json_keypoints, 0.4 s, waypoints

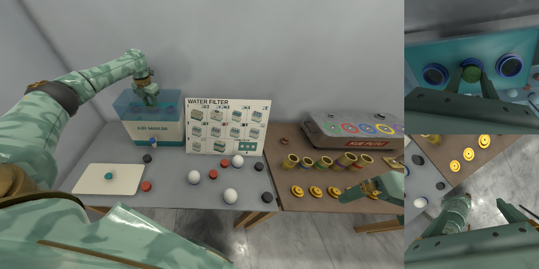R 385 -318 270, 0 0 -100, 0 -100 0, 110. L 542 487 232, 1 0 -100, 3 -100 0, 40. Base. Head 24 48. Camera 136 32 638, 61 27 -74, 41 -91 0
{"right": {"points": [384.9, -317.8, 390.3, 384.8, -252.9, 270.3, 384.7, -382.9, 270.3]}, "left": {"points": [541.0, 487.5, 352.2, 543.1, 456.7, 232.3, 541.3, 517.1, 232.0]}, "base": [0.0, 0.0, 0.000], "head": [0.417, 0.837]}

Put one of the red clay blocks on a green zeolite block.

{"right": {"points": [385.5, -318.2, 391.0, 385.3, -253.3, 271.0, 385.4, -383.3, 271.0]}, "left": {"points": [542.7, 487.4, 352.1, 544.1, 448.0, 232.4, 541.8, 525.4, 231.9]}, "base": [-0.1, 0.0, 0.000]}
